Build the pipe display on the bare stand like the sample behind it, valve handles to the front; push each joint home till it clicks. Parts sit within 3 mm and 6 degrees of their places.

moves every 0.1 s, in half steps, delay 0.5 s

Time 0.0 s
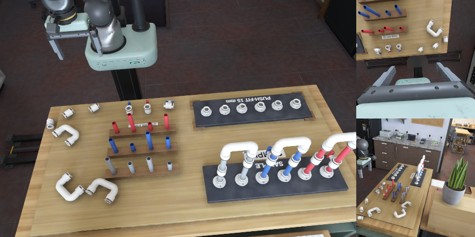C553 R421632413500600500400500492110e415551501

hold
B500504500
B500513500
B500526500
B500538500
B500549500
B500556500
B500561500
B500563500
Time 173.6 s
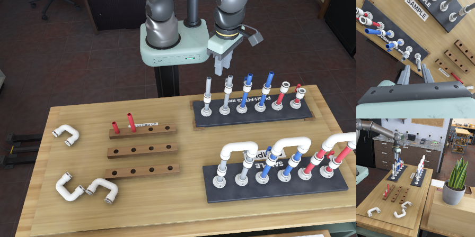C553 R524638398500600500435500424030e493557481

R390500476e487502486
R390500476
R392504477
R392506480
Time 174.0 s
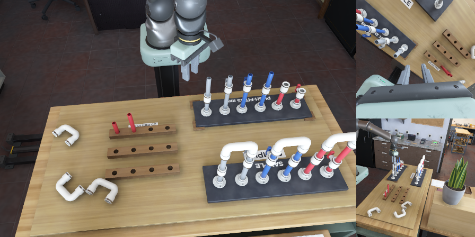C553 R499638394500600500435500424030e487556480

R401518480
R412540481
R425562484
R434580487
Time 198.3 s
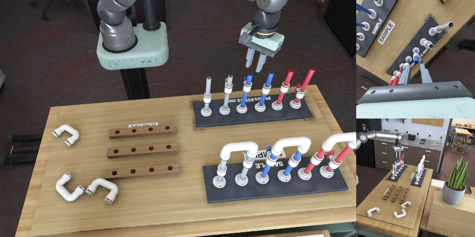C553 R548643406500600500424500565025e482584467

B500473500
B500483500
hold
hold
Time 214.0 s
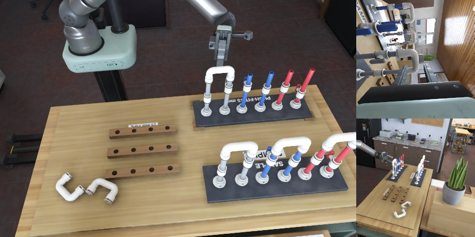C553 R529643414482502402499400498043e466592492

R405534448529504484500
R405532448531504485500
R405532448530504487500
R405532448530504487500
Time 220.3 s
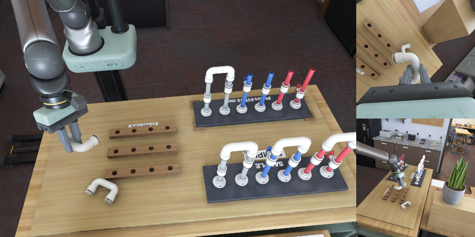C553 R431641339503591459452465420020e395570446

R598496549477490505500
R598498549477492505500
R597496551477492505500
R598496549477492505500
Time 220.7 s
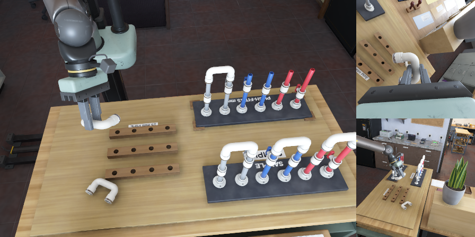C553 R449631347504582443459449424020e401564457

R598496549476492507500
R598496549476492507500
R597494551476492507500
R596494550476494507500
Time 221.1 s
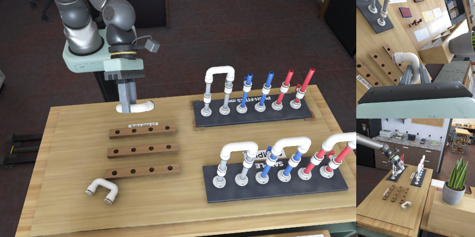C553 R471630358505571429467435432020e411562465

R597494551476494507500
R600496550475494509500
R597494551475496509500
R597494551476496507500
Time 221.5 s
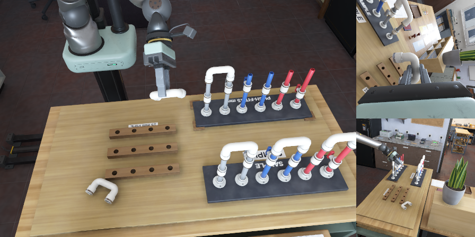C553 R493629369506557418475421444020e422564469

R597494551475494509500
R597496551475496509500
R598496554475496509500
R598494554475496509500
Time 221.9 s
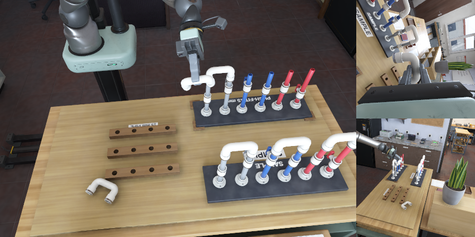C553 R514628380506541409482411459020e436570471

R597496551475498509500
R594500549475498509500
R582512545477498508500
R566526538480498507500
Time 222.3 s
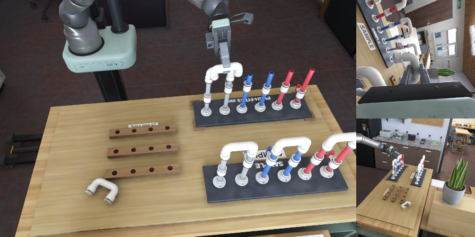C553 R536627391507524403490404475020e452581475

R544536524485498506500
R525540513489500503500
R511528506495500502500
R504520500
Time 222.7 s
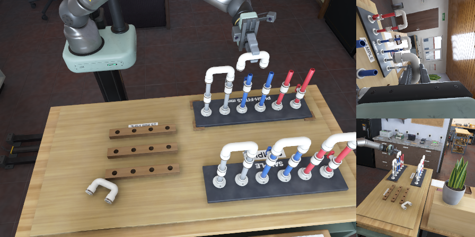C553 R556627401507507401497400493020e468598481

hold
hold
R500500500
hold
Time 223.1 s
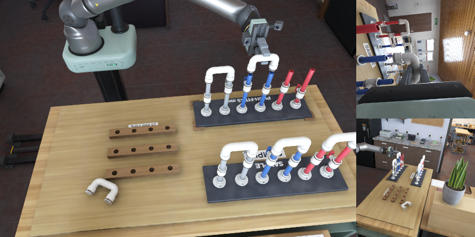C553 R563635405508499400500400501020e474610483

hold
R500506500500498500500
R499512502
R499516502
R500520500
R500528500
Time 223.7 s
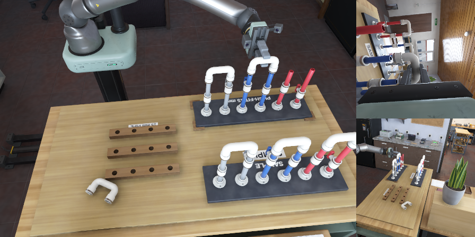C553 R563636405508499400500400501020e474610483

R500536500502500501500
R500534500504500500500
R500540500e500510488
R500540500508500502500e501508489
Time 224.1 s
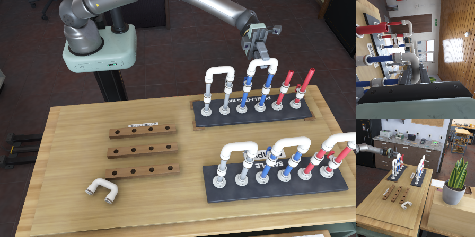C553 R563639405509499400500400501020e475611483

hold
hold
R499518502504500502500
R499500502500500500500
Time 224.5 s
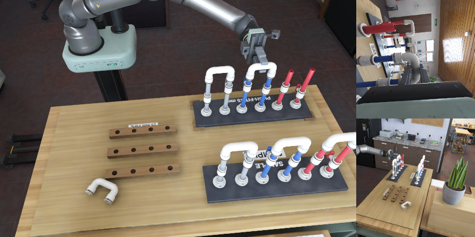C553 R563642405508498400499400502020e475613482

R499496502
hold
hold
R499496502498500499523
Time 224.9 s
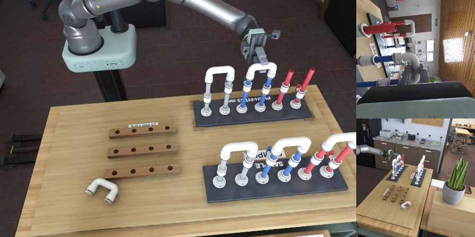C553 R563642405508499400499400501020e475613482

hold
hold
hold
R500500504
R498500517
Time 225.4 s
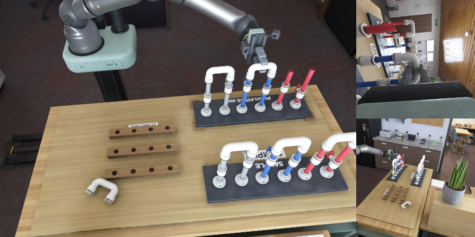C553 R563642405508499400500400501020e475612482

R495498534502500501500
R492494553
R486484554504500505497
R475466541509500509500
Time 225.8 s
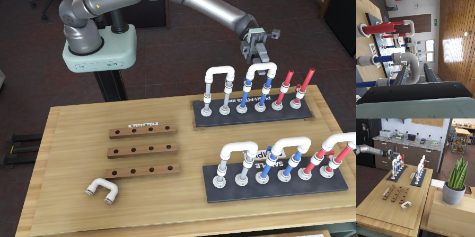C553 R563642406509498400499400502043e475612482

R464450512514500512500
R454444484519498515500
R441454461523498517500
R429470447524498518500
